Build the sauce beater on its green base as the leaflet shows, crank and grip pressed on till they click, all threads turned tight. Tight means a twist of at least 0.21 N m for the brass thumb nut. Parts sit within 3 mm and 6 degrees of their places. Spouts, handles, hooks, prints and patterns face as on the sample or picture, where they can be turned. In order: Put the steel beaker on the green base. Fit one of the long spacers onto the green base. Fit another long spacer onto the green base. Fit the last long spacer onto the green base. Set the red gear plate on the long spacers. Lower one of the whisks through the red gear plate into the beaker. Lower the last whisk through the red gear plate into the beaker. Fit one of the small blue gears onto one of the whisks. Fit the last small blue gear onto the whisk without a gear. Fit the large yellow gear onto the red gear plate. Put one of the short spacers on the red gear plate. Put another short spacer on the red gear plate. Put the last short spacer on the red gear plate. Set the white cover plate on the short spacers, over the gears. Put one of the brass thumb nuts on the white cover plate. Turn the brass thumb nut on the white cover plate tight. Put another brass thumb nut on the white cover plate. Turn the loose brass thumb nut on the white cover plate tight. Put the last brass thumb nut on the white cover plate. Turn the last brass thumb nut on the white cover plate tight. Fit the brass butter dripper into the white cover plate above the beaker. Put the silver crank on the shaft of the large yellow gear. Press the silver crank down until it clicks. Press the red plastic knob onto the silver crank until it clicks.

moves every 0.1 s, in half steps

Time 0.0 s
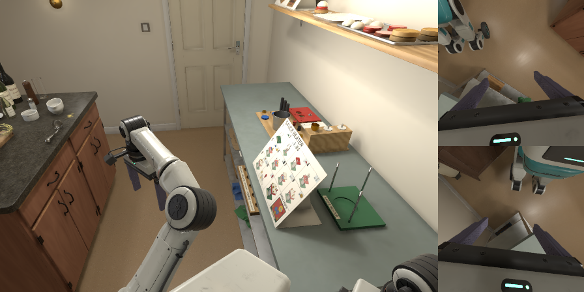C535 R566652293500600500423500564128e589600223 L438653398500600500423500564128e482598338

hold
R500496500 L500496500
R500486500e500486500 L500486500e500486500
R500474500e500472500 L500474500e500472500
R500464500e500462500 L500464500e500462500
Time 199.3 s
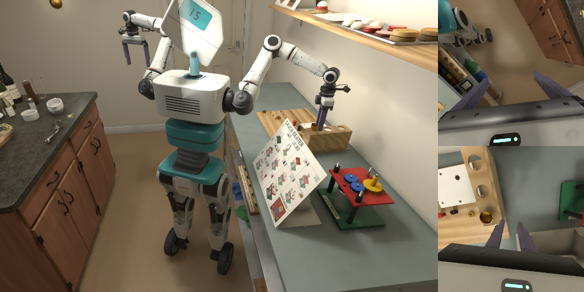C535 R621661528500600499484499401036e557571560 L372615639500600500406500535128e433560597

R501506602
R501508602
R502514600
R504524598
R502536596
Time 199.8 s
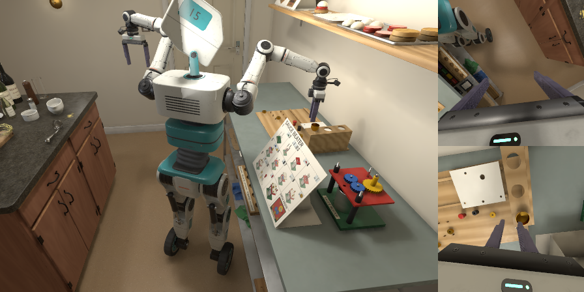C535 R622664556500600499484499401036e550579570 L372615639500600500406500535128e433560597

R501546591
R502556585
R503562580e505540517
R501566577
R502566575
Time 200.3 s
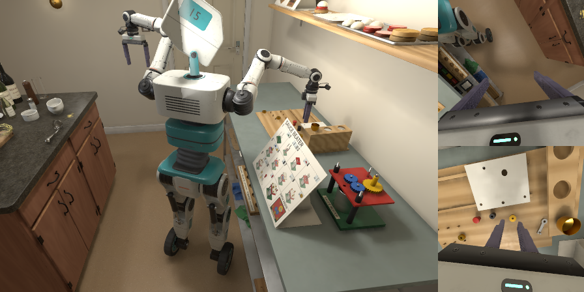C535 R622680580500600499484499401036e550591576 L372615639500600500406500535128e433560597

R502566573
R503560567
R502546551
R501528533
R501512516
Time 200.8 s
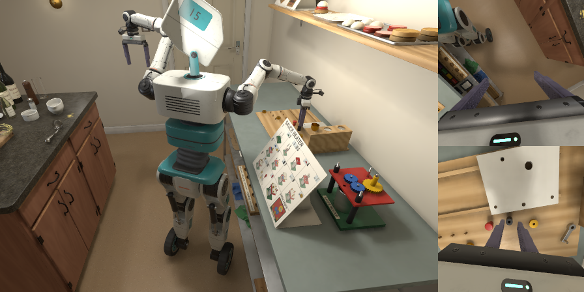C535 R622694595500600500484499401036e553603579 L372615639500600500406500535128e433560597

hold
R500500500
hold
hold
hold
R500508500
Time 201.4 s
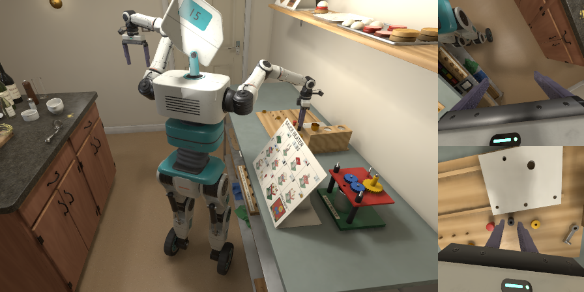C535 R622695596500600500484500401036e553604579 L372615639500600500406500535128e433560597

R500520500
R502532500
R502536500
R500532500
R500524500
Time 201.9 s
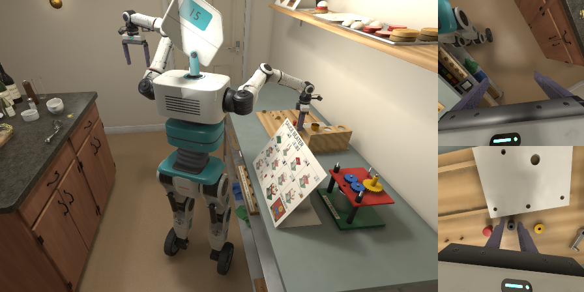C535 R622703596500600500484500401036e554608579 L372615639500600500406500535128e433560597

R500512500
hold
R500500500
hold
R500500500500500500464
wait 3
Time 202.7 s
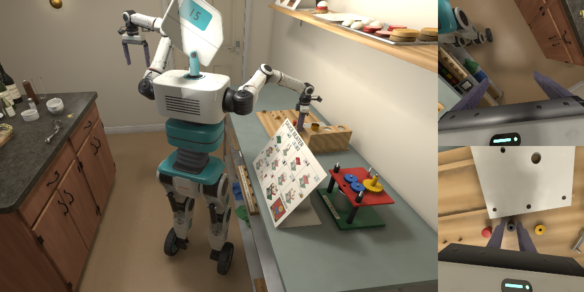C535 R622704596500600500484500401022e554609579 L372615639500600500406500535128e433560597

hold
hold
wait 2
R500484500
R501464494
R502444474
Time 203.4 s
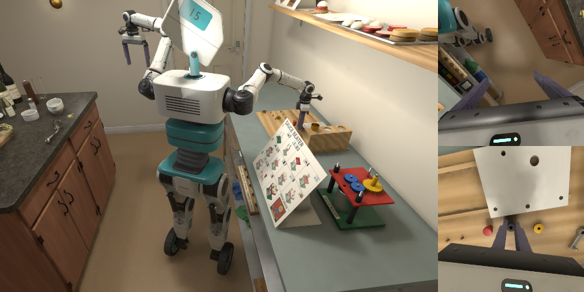C535 R623702596500600500484500401019e554607579 L372615639500600500406500535128e433560597

R506432452
R511426437
R510426427
R511428425e504442478
R513428423
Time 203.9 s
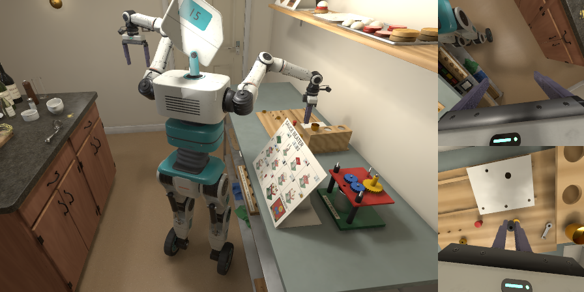C535 R625680578500600501484501401019e553591575 L372615639500600500406500535128e433560597

R513430423
R513434421
R514442415
R515450409
R514464405
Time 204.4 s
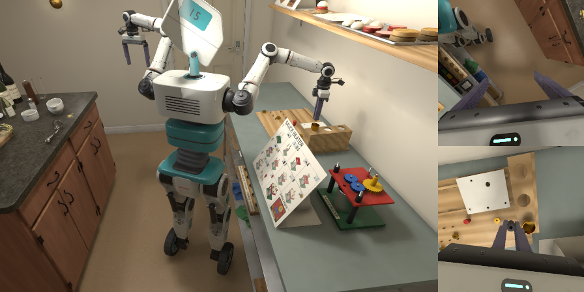C535 R629663555500600500484500401019e556580567 L372615639500600500406500535128e433560597

R515476401
R517486397
R517492395
R517496395e540482452
R517496397
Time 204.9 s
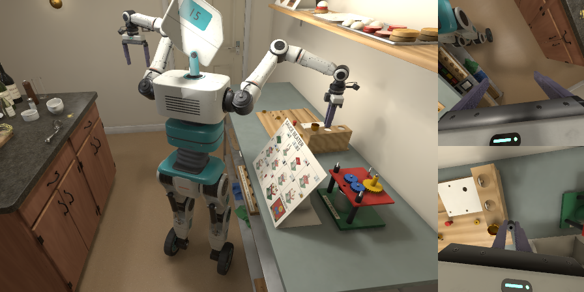C535 R633659527500600501484501401019e566574556 L372615639500600500406500535128e433560597

R517496397
R517496397
R517496395
R517496395
R515496397
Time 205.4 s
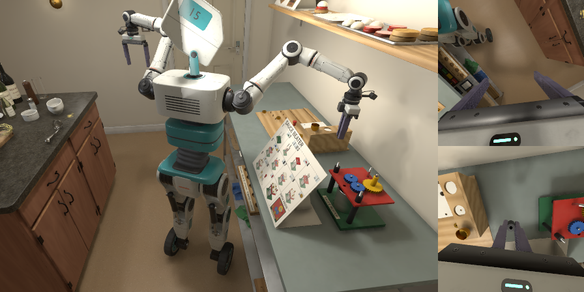C535 R638658498500600501484500401019e578573539 L372615639500600500406500535128e433560597

R515496397
R517496397
R517496397
R517496395
R517496397
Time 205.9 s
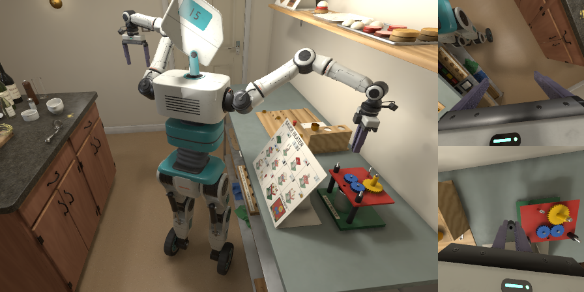C535 R642657472500600500484500401019e587576518 L372615639500600500406500535128e433560597

R516496401
R515496411
R510502441
R505506468
R502502486
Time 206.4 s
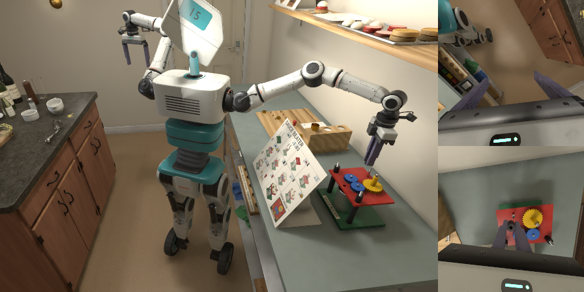C535 R645657449500600500484500401019e591583501 L372615639500600500406500535128e433560597

R501500494
hold
hold
hold
R510502500
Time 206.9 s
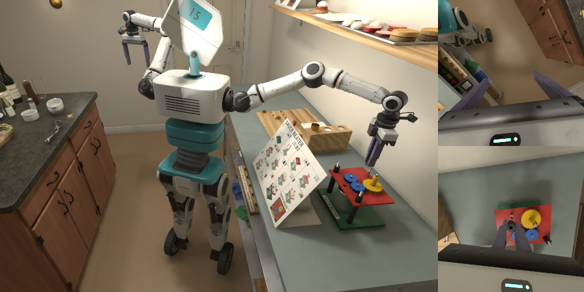C535 R646657448500600500484500401019e591584500 L372615639500600500406500535128e433560597

R521508497
R519514497
R512516498
R506514501
R502510500
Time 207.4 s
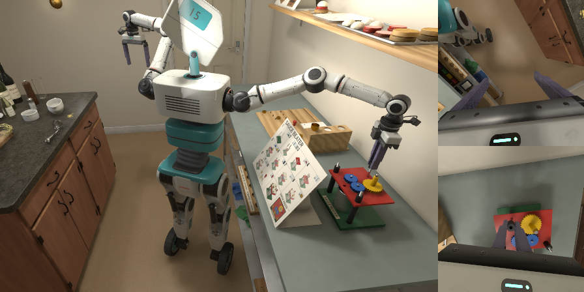C535 R650660448500600500484500401019e593588497 L372615639500600500406500535128e433560597

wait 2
R500500500
hold
R500502500
R500510500
R500520500
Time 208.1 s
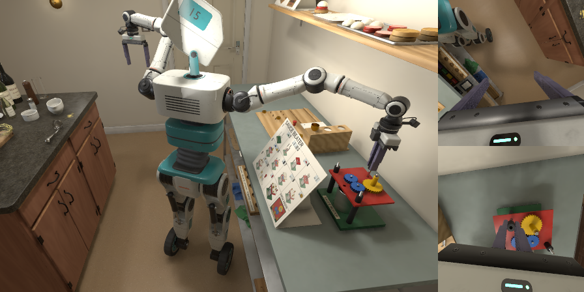C535 R649662448500600500484500401019e593588497 L372615639500600500406500535128e433560597

R500524500
R500522500
R500514500
hold
hold
hold
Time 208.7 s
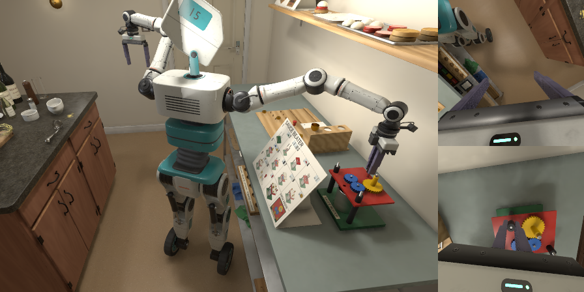C535 R649666448500600500484500401019e594590497 L372615639500600500406500535128e433560597

R500512500
R500526500
R500528500
R500522500
R500512500
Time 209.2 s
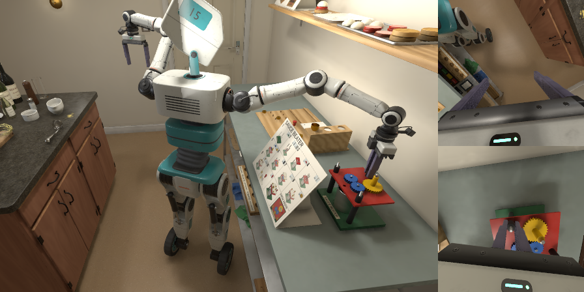C535 R650672448500600500484500401019e594591497 L372615639500600500406500535128e433560597

R500504500
hold
hold
R500500500500500500513
hold
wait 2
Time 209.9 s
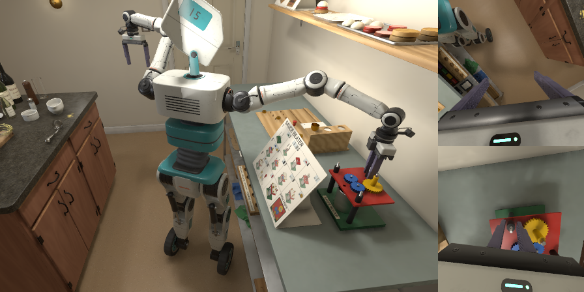C535 R650672448500600500484500401032e594592497 L372615639500600500406500535128e433560597

hold
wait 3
R500482500
R500462500
R500440502494500499500
R499424504488500500500
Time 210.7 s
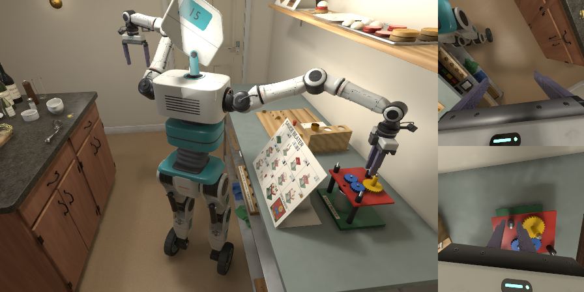C535 R650664448500600498484498401032e593588499 L372615639500600500406500535128e433560597

R501426508475498502500
R500440512467498505500
R502458514465498504500
R502472512463496502500e493496580
R500482512463496502500
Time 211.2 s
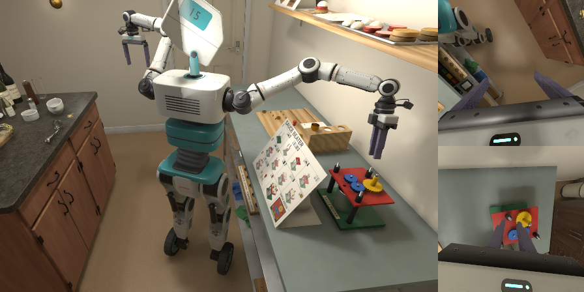C535 R650649451499595469487469406032e591584518 L372615639500600500406500535128e433560597

R502486514463498502500
R502486514463498502500
R502486514463498502500
R502486514463500502500
R502484514463500502500
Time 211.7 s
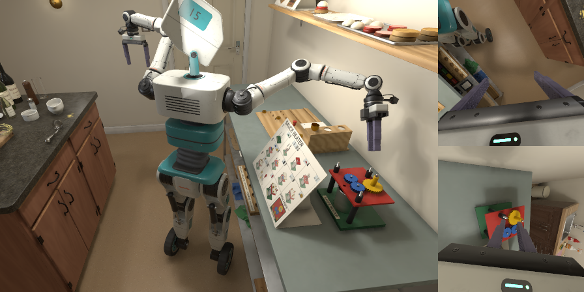C535 R650645455498578437489438423032e589593539 L372615639500600500406500535128e433560597

R502484514464498500500
R502484514464498500500
R501482516464500500500
R501482518464500500500
R501484518464500500500
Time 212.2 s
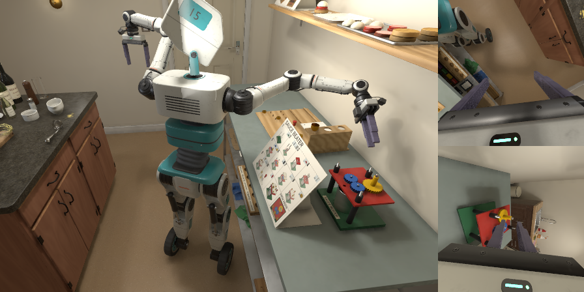C535 R651641459499551414490414449032e585610553 L372615639500600500406500535128e433560597

R501484516466500498500
R502486512474500500500
R501490508484500499500
hold
R500498500498500500500
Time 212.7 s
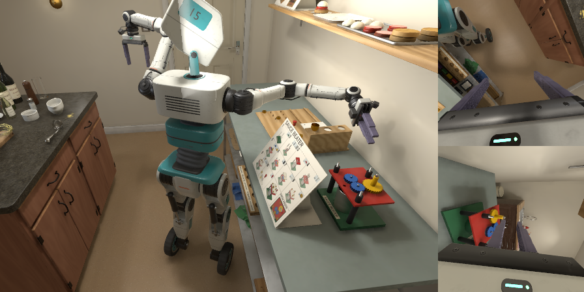C535 R651638463500532405489406468032e583621557 L372615639500600500406500535128e433560597

hold
hold
B500500504
B500500515
B500500529
